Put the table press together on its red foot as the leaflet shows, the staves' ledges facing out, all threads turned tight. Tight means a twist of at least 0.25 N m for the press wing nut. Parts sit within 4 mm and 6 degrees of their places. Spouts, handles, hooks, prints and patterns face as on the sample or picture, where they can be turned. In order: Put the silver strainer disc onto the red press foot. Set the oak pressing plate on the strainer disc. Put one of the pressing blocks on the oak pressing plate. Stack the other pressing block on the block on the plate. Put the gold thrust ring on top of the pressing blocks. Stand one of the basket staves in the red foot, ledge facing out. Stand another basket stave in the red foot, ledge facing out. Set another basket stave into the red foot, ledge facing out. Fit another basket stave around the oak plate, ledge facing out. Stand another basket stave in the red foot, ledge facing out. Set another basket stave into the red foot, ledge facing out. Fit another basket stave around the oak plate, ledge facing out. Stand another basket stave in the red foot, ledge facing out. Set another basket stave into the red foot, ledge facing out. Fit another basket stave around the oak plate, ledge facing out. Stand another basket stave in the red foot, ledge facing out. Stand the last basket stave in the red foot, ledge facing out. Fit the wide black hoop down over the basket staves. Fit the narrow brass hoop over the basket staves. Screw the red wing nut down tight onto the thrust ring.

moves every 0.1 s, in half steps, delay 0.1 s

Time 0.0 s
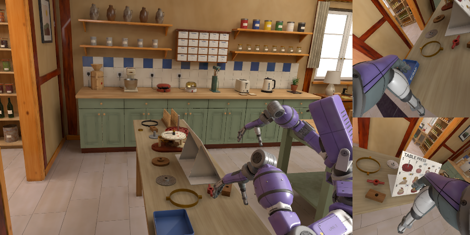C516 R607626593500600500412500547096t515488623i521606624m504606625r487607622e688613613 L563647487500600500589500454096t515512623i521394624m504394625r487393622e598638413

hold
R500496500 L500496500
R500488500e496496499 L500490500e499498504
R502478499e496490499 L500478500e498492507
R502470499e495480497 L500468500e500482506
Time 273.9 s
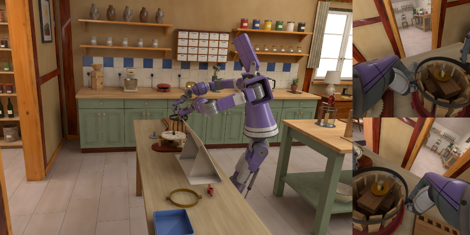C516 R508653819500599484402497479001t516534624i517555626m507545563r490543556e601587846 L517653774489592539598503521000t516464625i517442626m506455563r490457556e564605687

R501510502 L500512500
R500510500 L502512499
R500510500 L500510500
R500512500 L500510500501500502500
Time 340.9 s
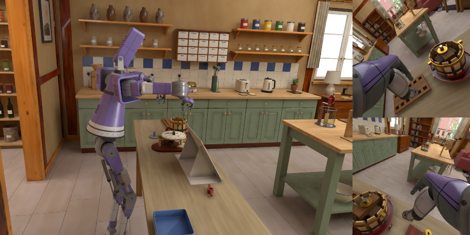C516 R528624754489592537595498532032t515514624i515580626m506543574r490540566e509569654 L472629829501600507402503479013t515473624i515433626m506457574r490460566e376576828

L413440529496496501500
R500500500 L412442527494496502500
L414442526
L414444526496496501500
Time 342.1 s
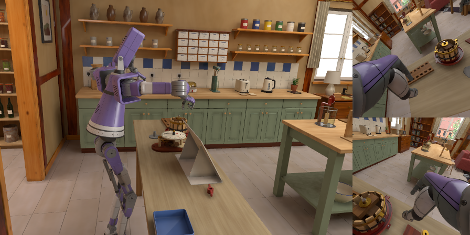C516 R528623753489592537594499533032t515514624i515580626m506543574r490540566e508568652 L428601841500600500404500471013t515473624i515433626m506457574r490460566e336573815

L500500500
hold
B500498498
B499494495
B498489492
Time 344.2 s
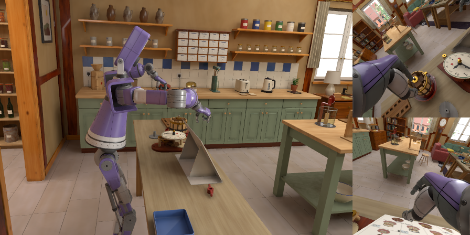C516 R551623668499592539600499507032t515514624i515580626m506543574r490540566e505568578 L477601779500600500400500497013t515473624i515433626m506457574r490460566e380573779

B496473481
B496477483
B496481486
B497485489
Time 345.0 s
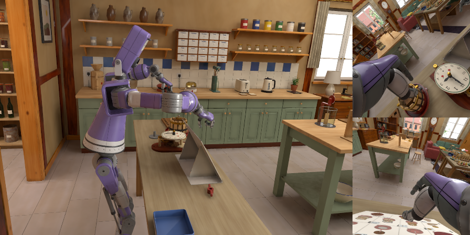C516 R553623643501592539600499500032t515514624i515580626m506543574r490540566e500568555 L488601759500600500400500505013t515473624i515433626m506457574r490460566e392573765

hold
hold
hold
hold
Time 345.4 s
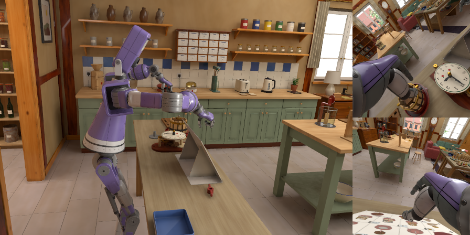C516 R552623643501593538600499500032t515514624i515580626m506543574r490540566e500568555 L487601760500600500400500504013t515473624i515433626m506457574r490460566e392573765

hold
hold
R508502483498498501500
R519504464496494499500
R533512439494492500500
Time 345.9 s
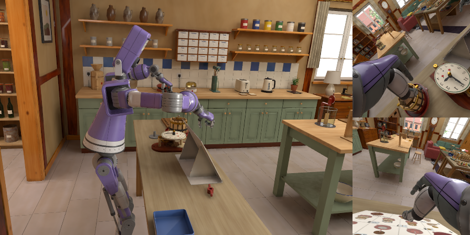C516 R553623642501593537600499501032t515514624i515580626m506543574r490540566e500568554 L487601760500600500400500504013t515473624i515433626m506457574r490460566e392573765

R544520419492490500500
R547528408490490501500e476504465
R546532406489490499500e477504471
R545536402489488499500e478508473
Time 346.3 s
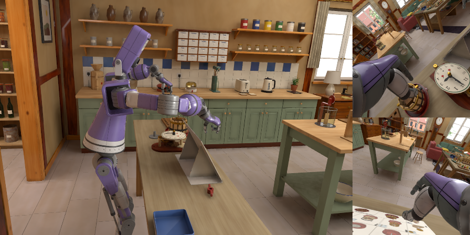C516 R561627627498595532600499507032t515514624i515580626m506543574r490540566e495569547 L487601759500600500400500504013t515473624i515433626m506457574r490460566e392573765

R541536401489486499500e481510476
R534544399487486497500e481514478
R526542401487484497500e482514480
R515544400484482496500e479514479
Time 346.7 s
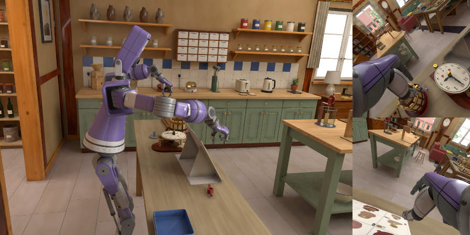C516 R569635606496597524599500517032t515514624i515580626m506543574r490540566e491571542 L487601759500600500400500505013t515473624i515433626m506457574r490460566e392573765

R503554401482480497500e479518479
R490560407482478495500
R478566415482476495500
R468582432484478494500
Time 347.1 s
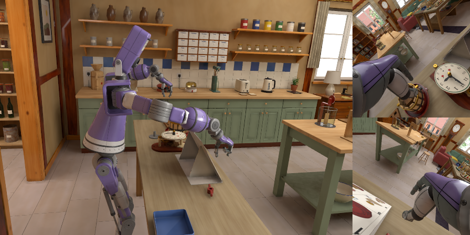C516 R570646585496599513595500530032t515514624i515580626m506543574r490540566e487575538 L487601759500600500400500505013t515473624i515433626m506457574r490460566e392573765

R466590452486482494500
R468600468488486495500
R479596483493490498500
R488580493496494499500e516526518
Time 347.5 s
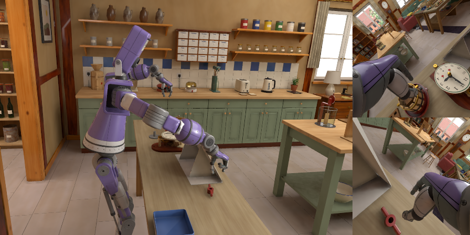C516 R564664573499600502590500543032t515514624i515580626m506543574r490540566e483581535 L487601759500600500400500504013t515473624i515433626m506457574r490460566e392573765

R495558497
R500526500
R498512501
hold
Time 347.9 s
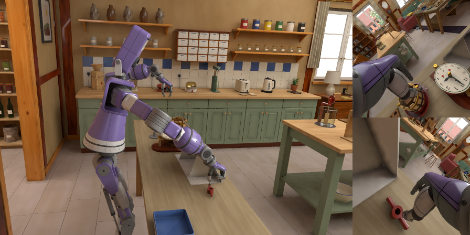C516 R562677572499600500589500546032t515514624i515580626m506543574r490540566e485586538 L487601759500600500400500504013t515473624i515433626m506457574r490460566e392573765

hold
R491510498
R481522499500502500500
R472534497500504500500
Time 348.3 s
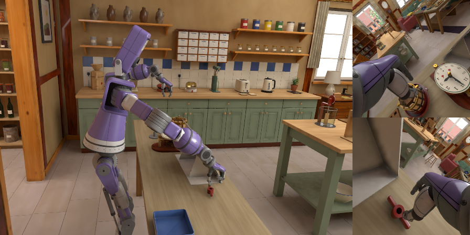C516 R561679572500600500589500545032t515514624i515580626m506543574r490540566e485586538 L487601759500600500400500504013t515473624i515433626m506457574r490460566e392573765

R470538498500504500500
R479540498
R492534500500502500500
R498522501
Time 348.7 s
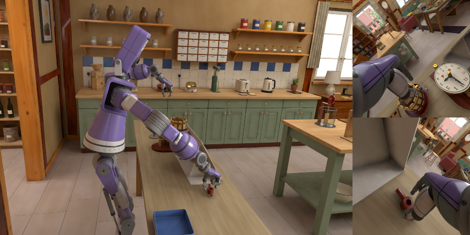C516 R556686572500600500590500543032t515514624i515580626m506543574r490540566e484588538 L487601759500600500400500505013t515473624i515433626m506457574r490460566e392573765

R500510500
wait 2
Rt500503500i500497500
Rt500505500i500495500
Rt500505500i500495500
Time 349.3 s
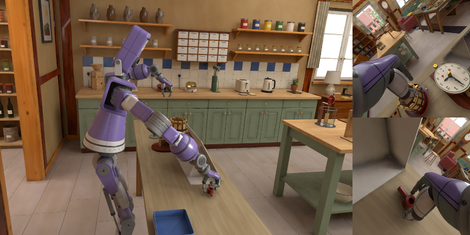C516 R556688572500600500590500543032t515514624i515579626m506543574r490540566e485590539 L487601759500600500400500504013t515473624i515433626m506457574r490460566e392573765

Rt500504500i500495500
Rt500504500i500494500
Rt500504500i500494500
Rt500504500i500494500
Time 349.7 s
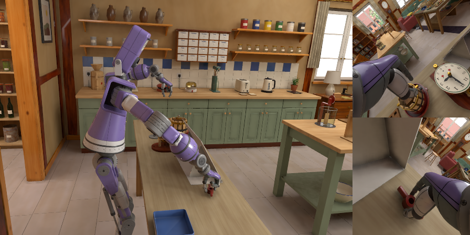C516 R556688572500600500590500543023t515520624i515573626m506543574r490540566e485590539 L487601759500600500400500504013t515473624i515433626m506457574r490460566e392573765

Rt500504500i500494500
Rt500504500i500497500
Rt500504500i500499499
Ri500495499
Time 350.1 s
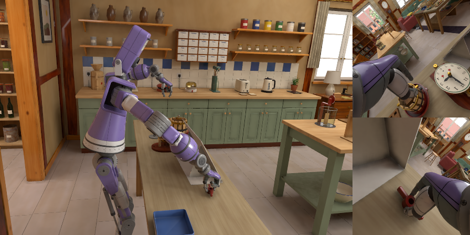C516 R556688572500600500590500543016t515524625i515568626m506543574r490540566e485590539 L487601759500600500400500504013t515473624i515433626m506457574r490460566e392573765

Rt500509498i501488497m500500498r500500498
Rt501514496i502481495m500500497r500500497
Rt501516495i503481494m500500497
R500496500t501517495i503481494m500500497r500500497
R500484500m500500497r500500497
R500464500i502482495m500500497
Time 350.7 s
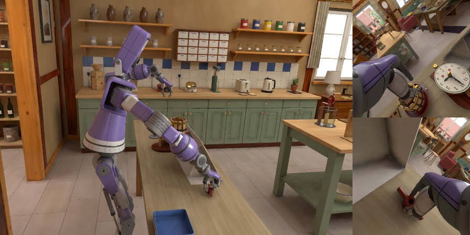C516 R556688572500600500590501543015t515525624i516566625m506543571r490540563e485590539 L487601759500600500400500505013t515473624i515433626m506457574r490460566e392573765

R499440496500504500500m500500497r500500497
R502418493500508500500
R512404497500512500500m500500497r500501497e478458475
R522402504501514502500
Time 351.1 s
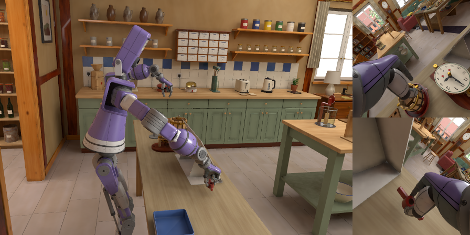C516 R556677571500600500592500540015t515525624i515566626m506543567r490540559e481585534 L487601759500600500400500505013t515473624i515433626m506457574r490460566e392573765

R526404511501514502500m500500497r500501498
R530402518501512502500
R530402527500512500500
R526408534500512500500m500501499r500501499
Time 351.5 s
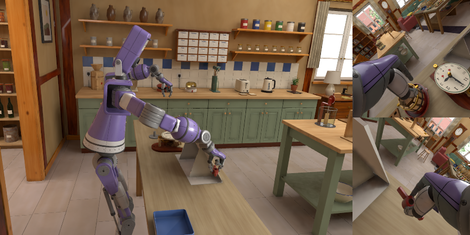C516 R561657573499600500595501531015t515525624i515566626m506543564r490542557e479578532 L487601759500600500400500505013t515473624i515433626m506457574r490460566e392573765

R522412540500512500500
R517418539500512500500
R509440533499508498500e513478511
R505460524499504498500
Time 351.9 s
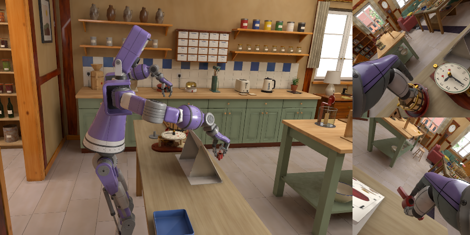C516 R566638580499600500597501522015t515525624i515566626m506544563r490542556e482574534 L487601759500600500400500504013t515473624i515433626m506457574r490460566e392573765

R501478512
hold
hold
hold
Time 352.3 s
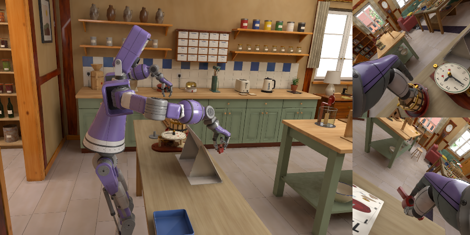C516 R567633583500600500598500521015t515525624i515566626m506544563r490542556e483571535 L487601759500600500400500505013t515473624i515433626m506457574r490460566e392573765

B500501502
B500503508
B501506518
B502509528
B502513538
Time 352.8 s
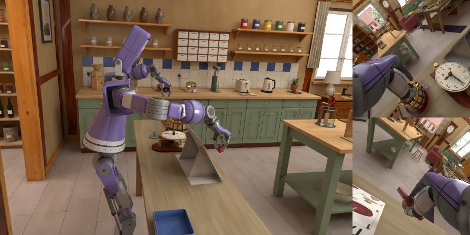C516 R568633588500600500597500523015t515525624i515566626m506544563r490542556e485571537 L484601762500600500400500502013t515473624i515433626m506457574r490460566e389573766

B502516546
B502519555
B502521562
B502523569
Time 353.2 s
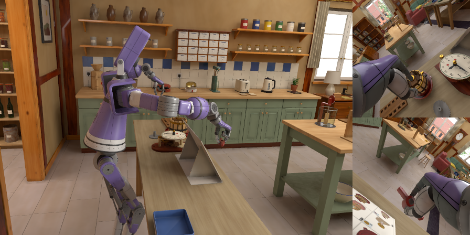C516 R573633614500600500594500535015t515525624i515566626m506544563r490542556e497571553 L468601776500600500401500489013t515473624i515433626m506457574r490460566e373573767

B502525574
B503526577
B503528582
B503528582
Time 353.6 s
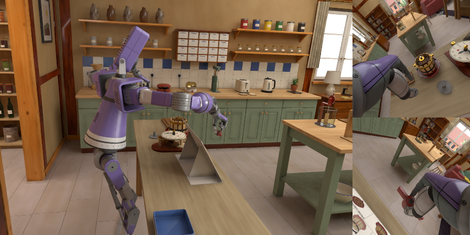C516 R574633657500600500584500554015t515525624i515566626m506544563r490542556e513571582 L437601793500600500405500468013t515473624i515433626m506457574r490460566e346573765

B502528583
B502528585
B502528583
B502527580
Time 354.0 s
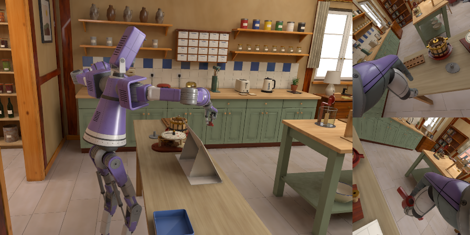C516 R563633706500600500568500573015t515525624i515566626m506544563r490542556e522571618 L397601805500600500416500446013t515473624i515433626m506457574r490460566e316573755

B503526577
B503524573
B502522566
B502520558
